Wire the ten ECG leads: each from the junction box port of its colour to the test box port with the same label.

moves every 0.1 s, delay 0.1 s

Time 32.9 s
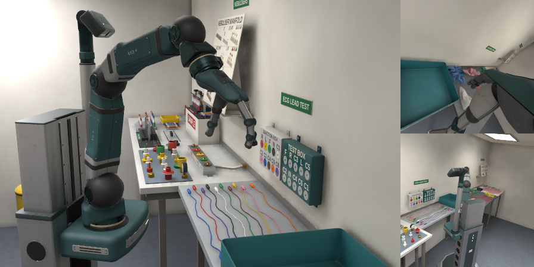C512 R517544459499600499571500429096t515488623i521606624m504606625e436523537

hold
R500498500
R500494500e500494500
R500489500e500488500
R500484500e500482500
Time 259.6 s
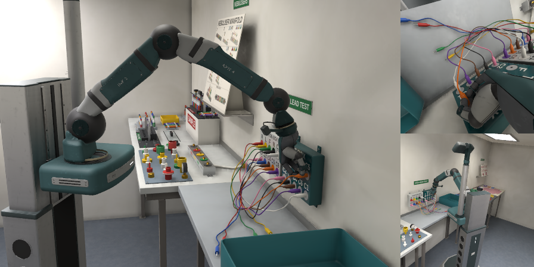C512 R576592537553565446488569571002t521534607i519556606m506546562e476497548

hold
hold
R503500498t499510495i501491496
R501499498t500499500i500499500
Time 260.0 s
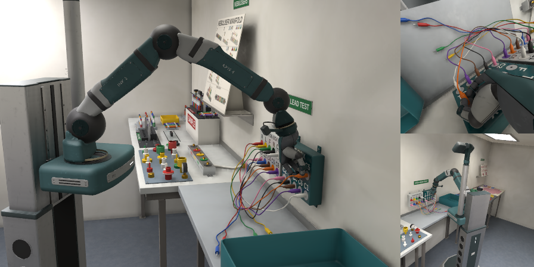C512 R576592537553565446488569571002t521534607i519556607m506546562e476496548

R495494501t501498500i500502500
R487488503501502499500t501495500i500504499
R478481505503506498500t499494500i499508500m500499503
R474476504505511497500t498496500m500498507
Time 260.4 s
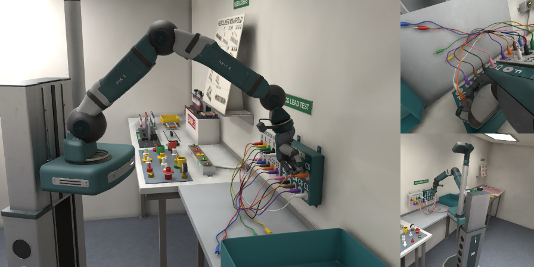C512 R572589538553565445491569572006t521531607i519559606m506546562e473493548

R477478501506514497500t497498500m500498507
R482483498507516496500m500499507
R486487497507516496500m500500505
R488488498507516496500t499500500m500500504
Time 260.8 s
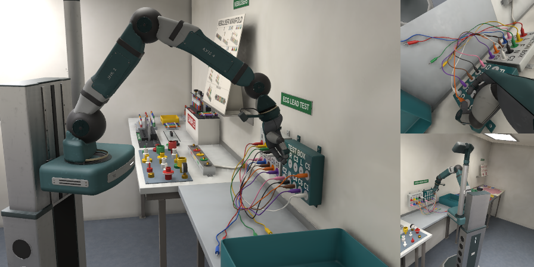C512 R562579538544567440513561578011t518528607i518565607m506543572e460484548

R489490499508516496500
R490492500508516496500
R490494501508516496500
R491496502508515495500
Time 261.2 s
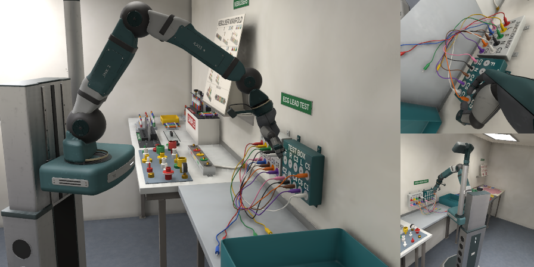C512 R558576538535571439533552579011t518528607i518565607m506543574e456481548

R491498502509515495500
R491500503509515495500
R492503505509515495500
R493506506510514495500
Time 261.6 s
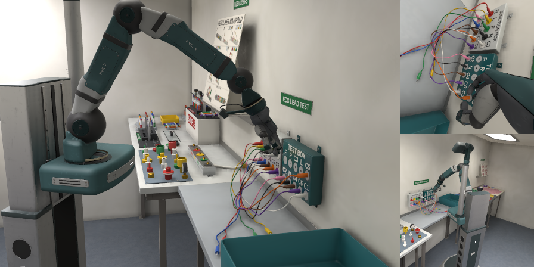C512 R553576539526578443556536574011t518528607i518565607m506543574e450478548

R493509507510514494500
R493513508510514494500
R494519509511513494500
R495525510511513494500
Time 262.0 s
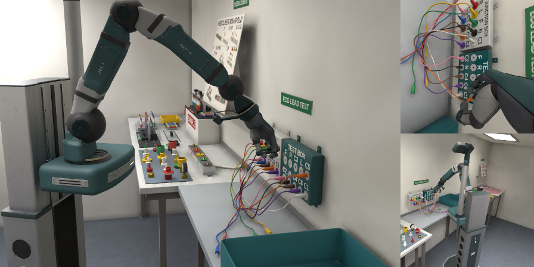C512 R550582542522584450573520565011t518528607i518565607m506543574e449478548

R496534510511512494500
R497542510511512494500
R499549508510510495500
R501551505508508496500
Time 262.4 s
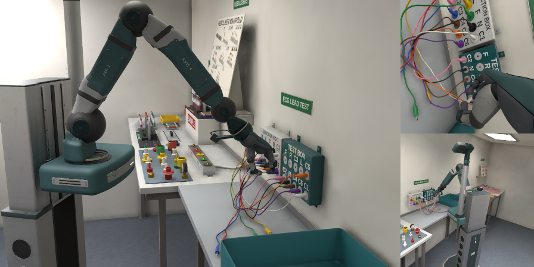C512 R549600546521589460585504553011t518528607i518565607m506543574e458483549

R503553501506507498500
R505552498505506499500
R506549495504505500500
R506546494503504501500
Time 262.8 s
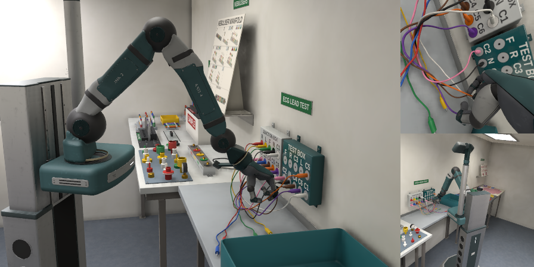C512 R551622546518592466589499545011t518528607i518565607m506543574e474495548

R505536494502503501500
R504526494501502501500m500501501
R502513496
R500505499
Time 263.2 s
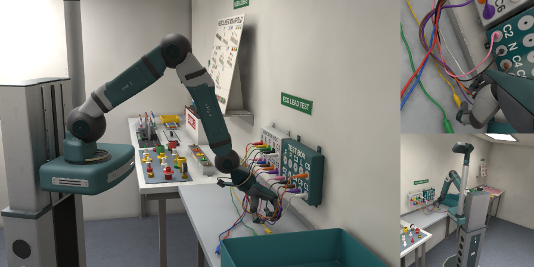C512 R552633544515593467591500542011t518528607i518565607m506544574e482503547

R499501500500500500500
hold
hold
R500506499
R501511499499499500500
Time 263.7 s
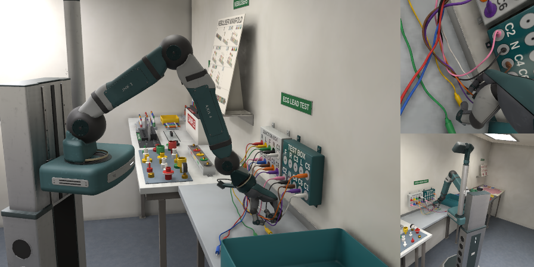C512 R552634544516593467591500542011t518528607i518565607m506544574e482503547

R501514499m500499500
R501513499
R500511500
R500508500m499500501
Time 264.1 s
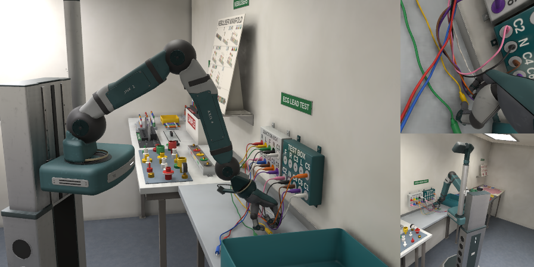C512 R553638543516593466591500542011t518528607i518565607m506543574e485507547

R499506500i499500501
hold
hold
hold
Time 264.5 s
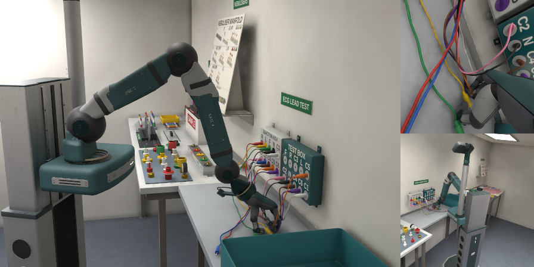C512 R553640544516593466591500542011t518528607i517565608m506543574e486509547

Rt500505499i500495500
R499504499m501500500
Ri501495500
Rt500502500i500499500
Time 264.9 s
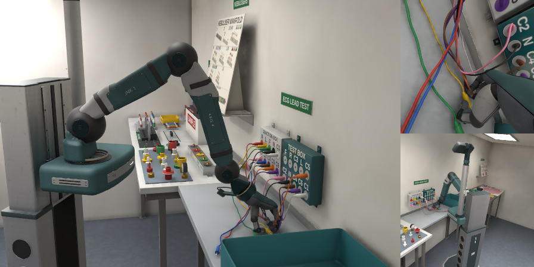C512 R553640544517593466591499542007t518532606i518564608m506543574e486509547

hold
R498503499t500501500i500501500
R495497498499499498500t500499499i500497499
R490491497497498495500t501504497i502492497m500500498
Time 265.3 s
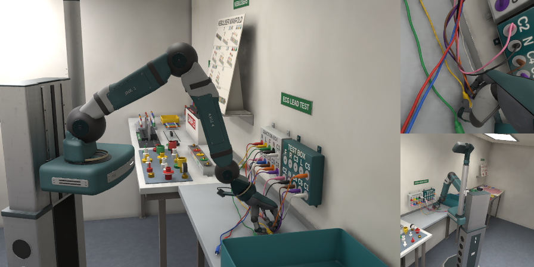C512 R553640544517593466591499542005t518534606i518564608m507543574e486508547

R485490496495496491500t500503500i501495500m500500501
R480492496493495488500i500497501
R478494496491494486500i500497502
R477494496490493486500t500501501i500496501
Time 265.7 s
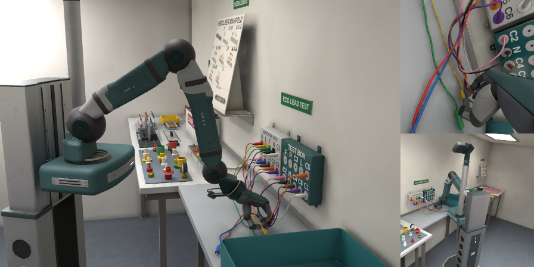C512 R547636542529588462588491547000t518537605i519558607m507543574e484506547

R477491495488493488500t500502500i501495500
R479486496486492491500t500503500i501495499
R485477497486491498500t500504500i501495499
R493468498487491504500i500495499
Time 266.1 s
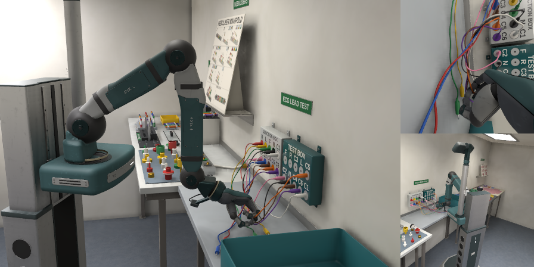C512 R538631540549572451579487560000t518539606i520552608m507543575e482504547

R501463499489492510500t500504500
R505463500491492514500t500505500
R508464501492493515500
R509467502493493516500t500506499
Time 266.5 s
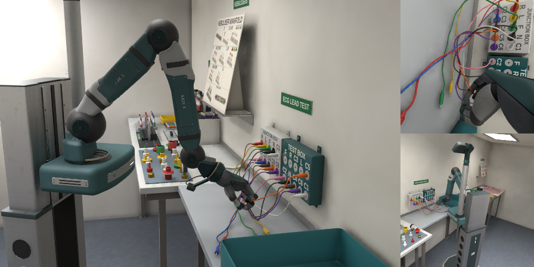C512 R538615540545571445571509570000t517540608i519551609m507543575e466488548

R510468502494493516500t500507499
R510470502494493516500t502508494i502492494m500500498
R510473501494492516500t503515489i503485489m500500497
R509476501494491516500t504519485i505481485m500500497
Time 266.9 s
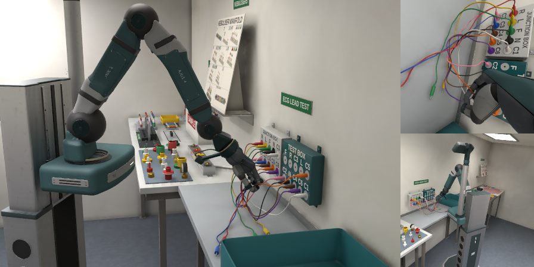C512 R542602541534574443558531575000t517542608i519552609m507543574e456481548

R507479501494491515500m500500497
R505482501495490514500m500500497
R504485500494488513500m500500497
R504487499494487512500m500500497
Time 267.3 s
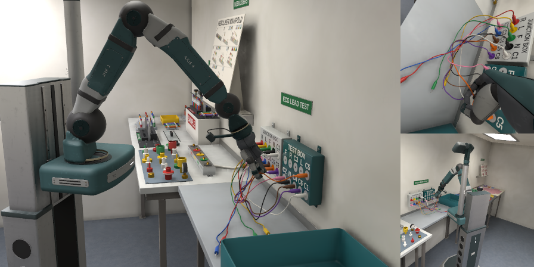C512 R544594541528576441541546579000t517542607i519551608m507543570e455481549

R505489499495487510500m500500497
R505491498495486509500m500500497
R507491498495485509500m500500497
R511490498495484509500m500500497
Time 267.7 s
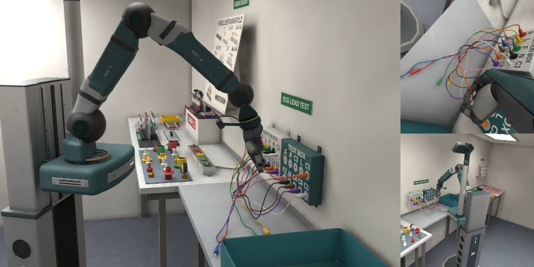C512 R546589541529575440513559580000t517542607i519551608m507543566e458482549

R518489498496484508500m500501498
R524491499496485507500m500501498
R529502503497486506500m500501499
R530514507498488505500
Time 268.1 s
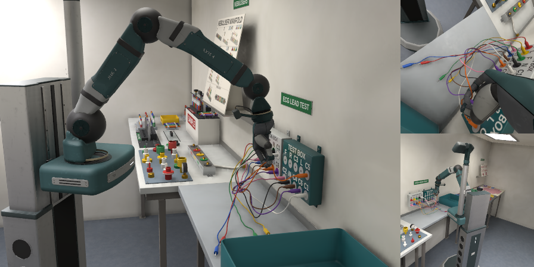C512 R555585541534575443488564576000t517542607i519551608m507544563e467488549

R524520508499492503500
R514519507
R506511504500499499500
R501504501
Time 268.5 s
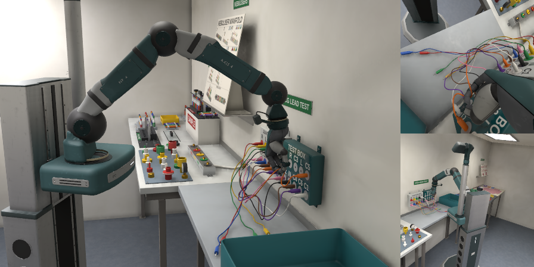C512 R563593544536576445478564574000t517542607i519551608m507545563e475495551

hold
hold
hold
hold
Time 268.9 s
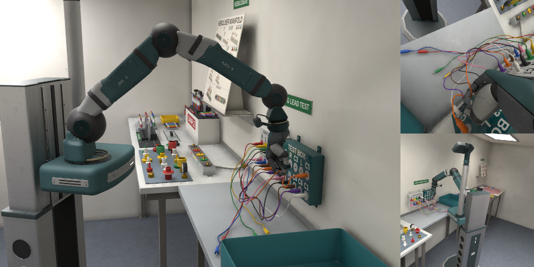C512 R564593544537575445478564574000t517542607i519551608m507545563e475495551

hold
hold
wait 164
R501499500t503517489i503484489
R502498500t500502502i500499503m499500503
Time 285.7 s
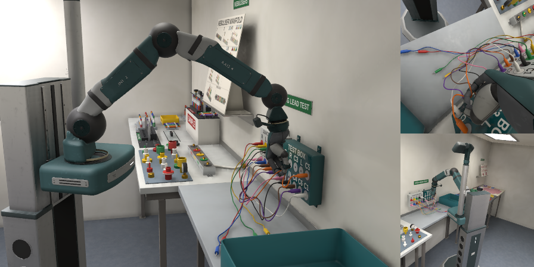C512 R564593544537575445478564574000t517542607i519551608m507545563e475495551

R503497501t497479513i497524513m499499506
R503497501t497470512i496535512m500498509
R503497501t499468509i497537507m500500506
R503497501t499479503i498527501m500500505
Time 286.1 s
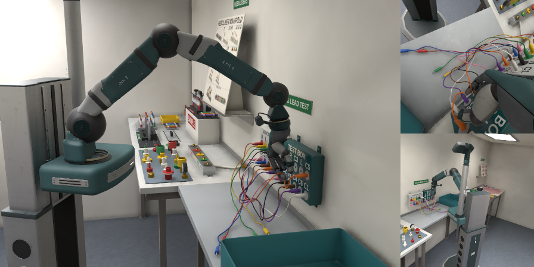C512 R565592545537575445478564574025t514520620i516578621m506543570e475495551

R502497501500499500500t500490501i499517499
R502497502m500500502
R501497502t501499500i500503499
R500497503i500499500
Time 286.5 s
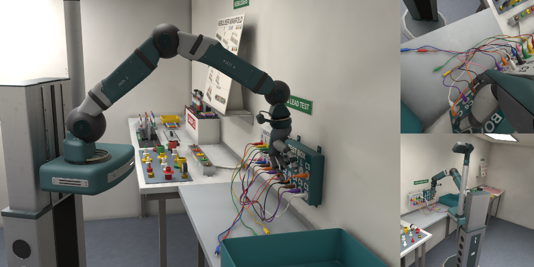C512 R566590545537575446478564573050t515506621i515598621m506543574e475496551

R499496503i500497501
R498494504500499500500i500496501
R497493506t501499500i500496501
R496491507500499500500t502499500i500496500
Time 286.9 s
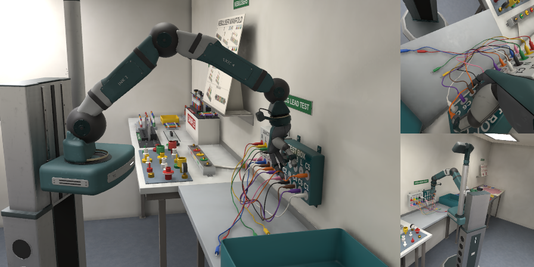C512 R565588547538575446477564573048t515506621i515593622m506544574e474495552

R495489508500498500500i500496500
R494488508i500497500
R494488509500498500500i500498500
R494488509t499500500
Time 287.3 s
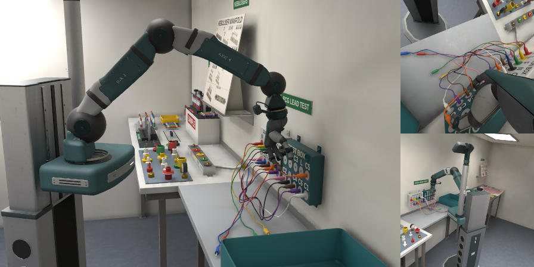C512 R563584550539575447476564573046t517505621i515588622m506544574e472492552

R495490508500499500500t498500500
R496492506500499500500t497501500
R498496504
Rt499500500
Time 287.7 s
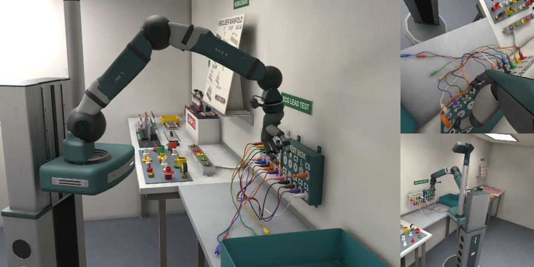C512 R561580553540575448474564572045t515506622i515588622m506544574e468490553

R500500500
hold
hold
hold
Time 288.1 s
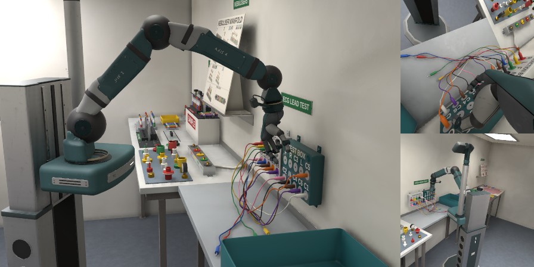C512 R561580553540575447474564572045t514506622i515588622m506544574e469490554

hold
hold
hold
R495501498501503499500t500502497i500496494
R489502496501508498500t501510490i501488485
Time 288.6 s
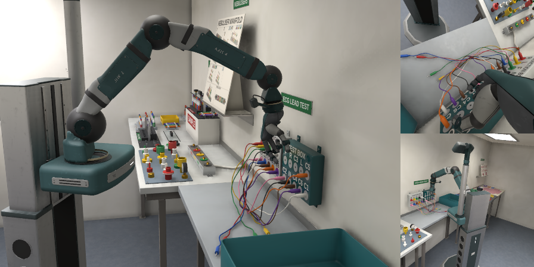C512 R561580553540575447475564572045t514506621i515588622m506544574e468489553

R484502494502512496500t502512486i501489487
R481504492503515495500t501510488i501491492
R481506491504516494500t501508494i501491499
R482507491504517494500t501509498i501495500
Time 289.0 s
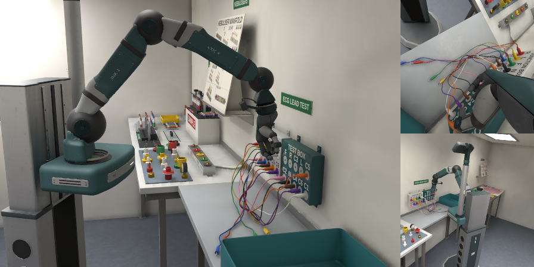C512 R555581550535575444490563577026t516518608i516575608m506544574e463486552

R483509491504517495500t501509500i500495500
R484510491505517495500t500499500i500498499
R485511491505517494500t500502498i501492497m500500498
R486511491505517494500t500500499i500498500m500500501
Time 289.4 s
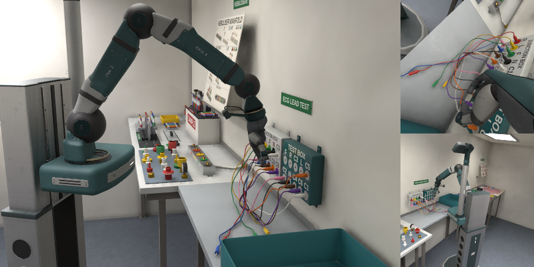C512 R547585546527576441515557581015t517526607i517568608m506544574e457482550

R487513491506517494500t501503500m500500501
R489514491506516494500t500501500i500498500m500500501
R490515492506516494500t501507498i502492497m500500497
R490515491506516494500t500502500i500498500m500500499
